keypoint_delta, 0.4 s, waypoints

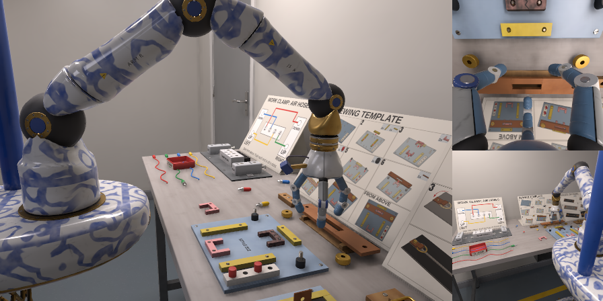R 211 306 693, 0 100 0, 21 0 98, 79, tips 0 -48 146, 41 23 146, -41 24 146. Base. Camera 360, 0 22 97, 100 0 0

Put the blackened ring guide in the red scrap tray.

R421504473499499494501500503t500500500i501500500m499500500
